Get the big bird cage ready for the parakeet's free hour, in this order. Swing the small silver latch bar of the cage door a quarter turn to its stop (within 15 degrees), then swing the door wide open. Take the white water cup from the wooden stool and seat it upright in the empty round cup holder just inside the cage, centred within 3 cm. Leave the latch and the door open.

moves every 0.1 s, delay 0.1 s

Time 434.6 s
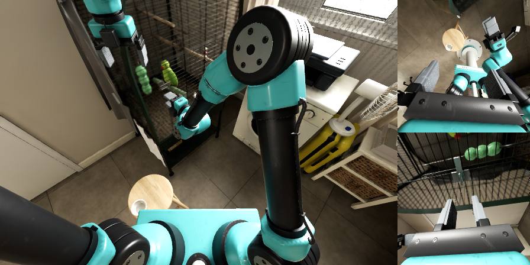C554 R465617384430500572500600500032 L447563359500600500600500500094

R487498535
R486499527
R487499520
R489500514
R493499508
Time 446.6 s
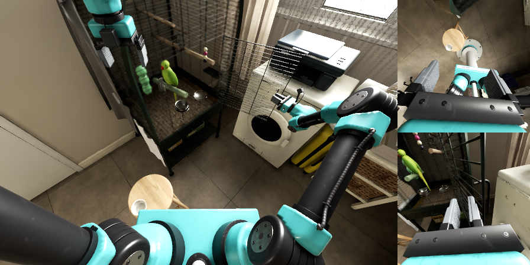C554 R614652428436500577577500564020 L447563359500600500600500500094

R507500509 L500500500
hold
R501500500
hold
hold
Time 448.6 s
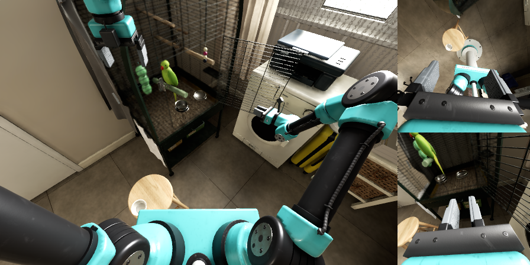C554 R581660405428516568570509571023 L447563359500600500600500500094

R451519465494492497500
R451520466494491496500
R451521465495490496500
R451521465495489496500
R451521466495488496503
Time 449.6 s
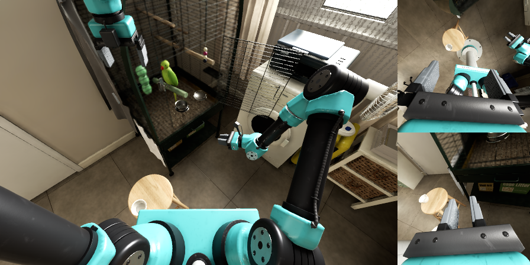C554 R526684365412537529536514592026 L447563359500600500600500500094

R452522465499484495500
R453521466500484495500
R453522466501483495503
R453522466502482495500
R453522466503482495500
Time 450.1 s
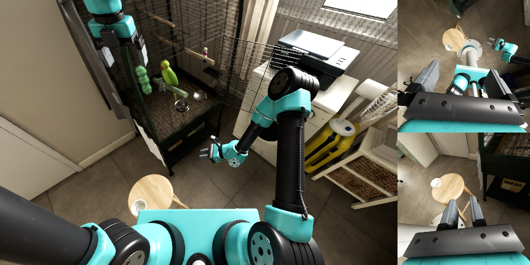C554 R502695347411545504510511599029 L447563359500600500600500500094

R453523467504482495500
R453524468506481496500
R454524468507480496500
R454524469508480496500
R455525469509481496500
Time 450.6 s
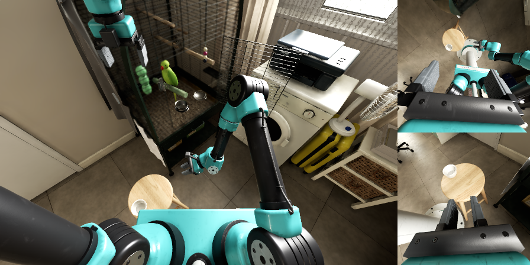C554 R477708329418553478475501597029 L447563359500600500600500500094

R454526470510480496500
R454526471511480497500
R454526471512480498503
R454527471513480499500
R454527472513481499500
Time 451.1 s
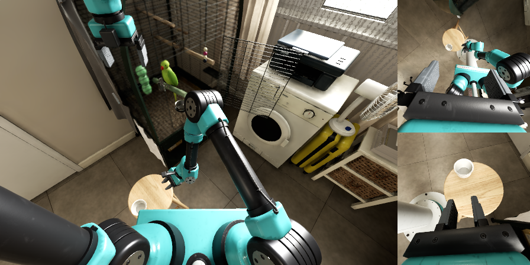C554 R451722313433563461440484579032 L447563359500600500600500500094

R455526474513481500500
R455526474514481501500
R461523477513484501500
R469519481510487501500
R482510490506493501500
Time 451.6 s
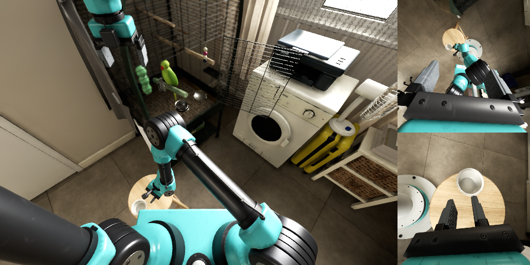C554 R428736299447573457418468548032 L447563359500600500600500500094

R493504496
hold
R500500501500500500500
hold
hold
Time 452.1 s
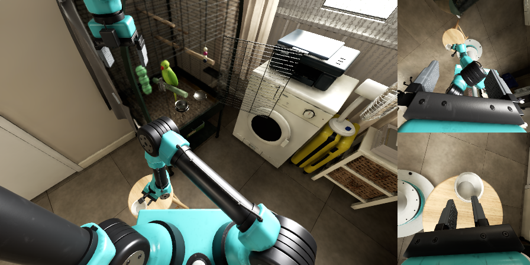C554 R425738297448574458417466543032 L447563359500600500600500500094

R497504491497499502500
R493509482494497503500
R491514477492497504500
R490516476491497505500
R491519480493497504500
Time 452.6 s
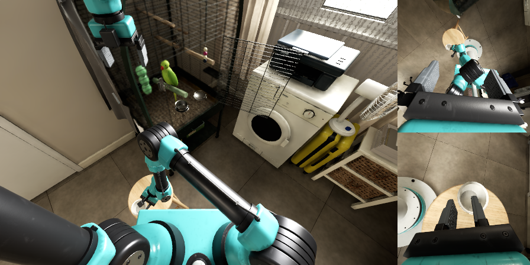C554 R422743289446567449417466543032 L447563359500600500600500500094

R493520488496498502500
R495519494
R496517497
R498510498
hold
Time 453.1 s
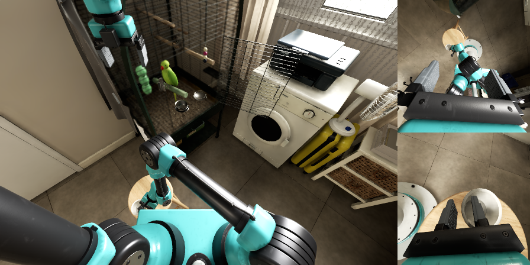C554 R418752284446563444416466543032 L447563359500600500600500500094

hold
R500500500500500500468
hold
hold
hold
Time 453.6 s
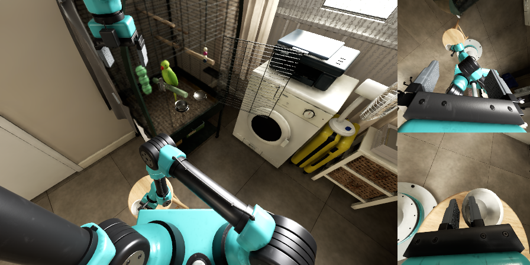C554 R419753284446563445416466543018 L447563359500600500600500500094

hold
hold
hold
hold
R501491502
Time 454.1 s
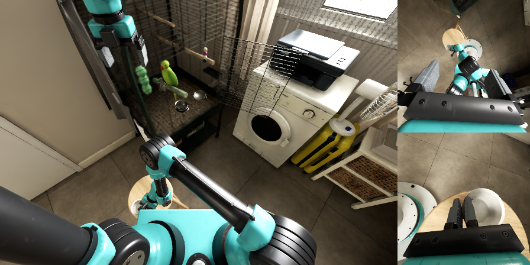C554 R419753284446563445416466543009 L447563359500600500600500500094

R503481503
R505475504
R505472504
R504475504
R504481503
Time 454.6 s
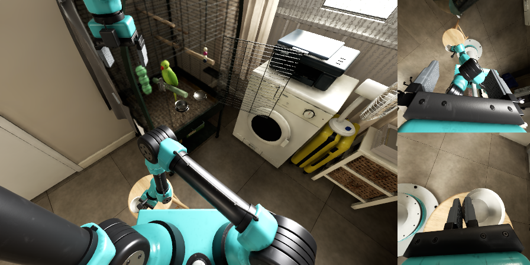C554 R420741286446563445416466543009 L447563359500600500600500500094

R502489502
R501495501
hold
R500500500
hold
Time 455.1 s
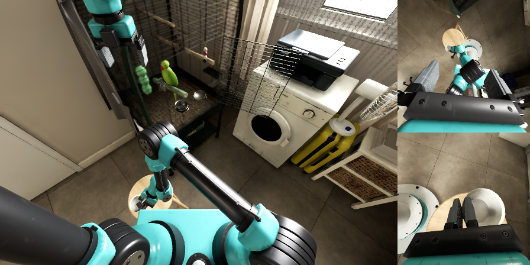C554 R421737286446563445416466543009 L447563359500600500600500500094

hold
R510494509500504501500
R521487519500508500500
R529482527500510500500
R534479531500511500500
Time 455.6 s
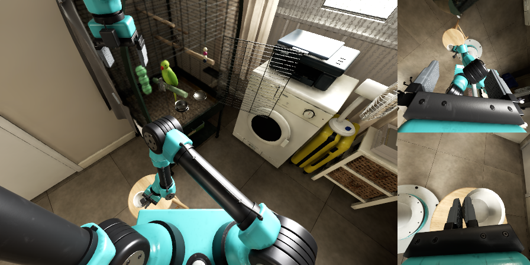C554 R427733292441563449420466550009 L447563359500600500600500500094

R538476534499513500500
R540475536499514499500
R540475537499514499500
R540475537500514500500
R541475537500514500500
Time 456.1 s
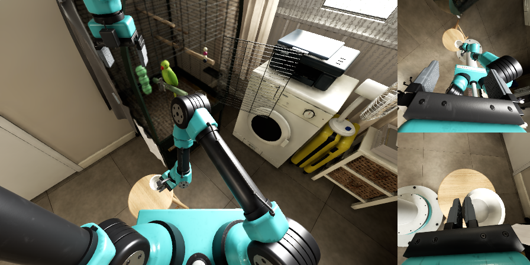C554 R448720311431563465435467569009 L447563359500600500600500500094

R541475538500514500500
R539475539499514500500
R540475541499515500500
R538476542500514500500
R536476543500514500500
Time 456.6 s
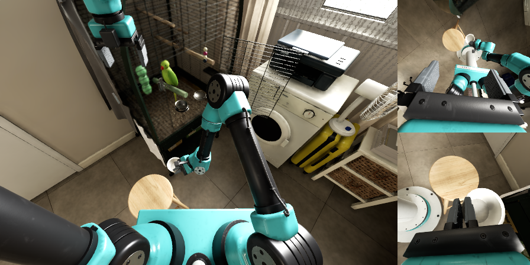C554 R470706333423562484457468584009 L447563359500600500600500500094

R534477544499514499500
R534478546499514499500
R532478549500514500500
R530478551500515500500
R527479551500515500500
